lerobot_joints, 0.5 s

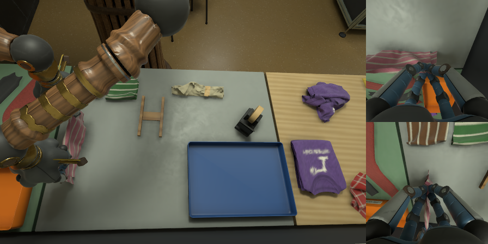R joints 33 81 -108 113 70 -84 39, 583 -90 133, 5 -12 -99, 71 70 -4, 2, tips 0 -10 180, 13 2 182, 1 12 180, -10 -2 183. L joints 6 81 -102 60 92 -69 -82, 792 -91 132, 1 -12 -99, 71 70 -8, 1, tips 0 8 179, 11 0 181, -3 -12 182, -13 -4 181. Torso joints 423. Base. Camera 890 266 800, -37 7 -93, 1 100 7
{"right_j1.pos": 33.2, "right_j2.pos": 80.7, "right_j3.pos": -107.7, "right_j4.pos": 112.6, "right_j5.pos": 70.0, "right_j6.pos": -83.8, "right_j7.pos": 38.6, "right_grip.pos": 1, "right_thumb_x.pos": 0.0, "right_thumb_y.pos": -10.2, "right_thumb_z.pos": 180.1, "right_index_x.pos": 13.1, "right_index_y.pos": 2.3, "right_index_z.pos": 181.6, "right_middle_x.pos": 0.6, "right_middle_y.pos": 11.7, "right_middle_z.pos": 180.5, "right_ring_x.pos": -10.0, "right_ring_y.pos": -2.2, "right_ring_z.pos": 182.9, "left_j1.pos": 6.1, "left_j2.pos": 81.3, "left_j3.pos": -102.3, "left_j4.pos": 60.2, "left_j5.pos": 92.2, "left_j6.pos": -69.0, "left_j7.pos": -81.5, "left_grip.pos": 0, "left_thumb_x.pos": 0.0, "left_thumb_y.pos": 8.4, "left_thumb_z.pos": 179.1, "left_index_x.pos": 10.6, "left_index_y.pos": 0.2, "left_index_z.pos": 180.9, "left_middle_x.pos": -2.9, "left_middle_y.pos": -11.8, "left_middle_z.pos": 182.2, "left_ring_x.pos": -13.4, "left_ring_y.pos": -3.7, "left_ring_z.pos": 180.5, "t1.pos": 423.4, "forward.pos": 0.0, "left.pos": 0.0, "turn_left.pos": 0.0}

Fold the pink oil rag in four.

{"right_j1.pos": 25.7, "right_j2.pos": 80.5, "right_j3.pos": -109.2, "right_j4.pos": 107.6, "right_j5.pos": 70.2, "right_j6.pos": -86.5, "right_j7.pos": 41.5, "right_grip.pos": 0, "right_thumb_x.pos": 0.0, "right_thumb_y.pos": 17.5, "right_thumb_z.pos": 161.1, "right_index_x.pos": -28.3, "right_index_y.pos": -0.4, "right_index_z.pos": 150.5, "right_middle_x.pos": 0.1, "right_middle_y.pos": -26.9, "right_middle_z.pos": 151.4, "right_ring_x.pos": 32.7, "right_ring_y.pos": 0.0, "right_ring_z.pos": 151.3, "left_j1.pos": 11.7, "left_j2.pos": 78.7, "left_j3.pos": -100.8, "left_j4.pos": 62.8, "left_j5.pos": 92.7, "left_j6.pos": -65.3, "left_j7.pos": -85.4, "left_grip.pos": 0, "left_thumb_x.pos": 0.0, "left_thumb_y.pos": -16.6, "left_thumb_z.pos": 162.0, "left_index_x.pos": -29.2, "left_index_y.pos": 0.3, "left_index_z.pos": 150.7, "left_middle_x.pos": -0.3, "left_middle_y.pos": 29.3, "left_middle_z.pos": 150.1, "left_ring_x.pos": 26.0, "left_ring_y.pos": 0.0, "left_ring_z.pos": 152.1, "t1.pos": 423.8, "forward.pos": 0.0, "left.pos": 0.0, "turn_left.pos": 0.0}
